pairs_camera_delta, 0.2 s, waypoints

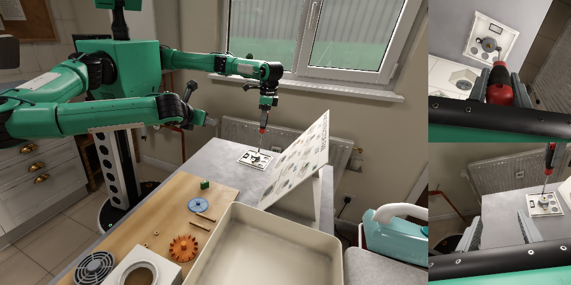R -44 -82 771, 38 4 92, 90 22 -38, 56. L 213 -90 915, -3 88 47, 31 -44 84, 33. Base. Camera 525, 3 -88 -47

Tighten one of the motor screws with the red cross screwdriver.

R: position x=-1 y=+1 z=+0 rotation rx=-0.1 ry=-0.1 rz=+0.1 | L: position x=-1 y=-2 z=+0 rotation rx=+0.7 ry=-19.9 rz=-10.6 grip=-33 | base forward=+1 left=+0 turn_left=+0.0
